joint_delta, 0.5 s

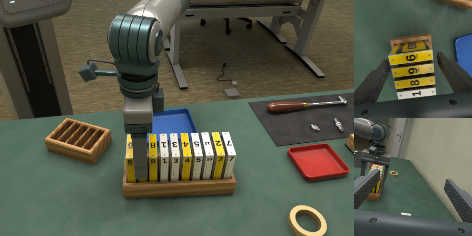R joints -2 47 38 123 -79 58 -34, 540 -424 1098, 79 61 -7, 61 -78 13, 128. L joints 85 -3 -86 56 84 -91 108, 699 -90 872, 0 0 -100, -75 66 0, 94. Torso joints 649. Camera 1038 -361 1327, -52 58 -63, 72 69 5

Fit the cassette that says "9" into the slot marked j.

R500500500501499500501500 L538542532599494492554500
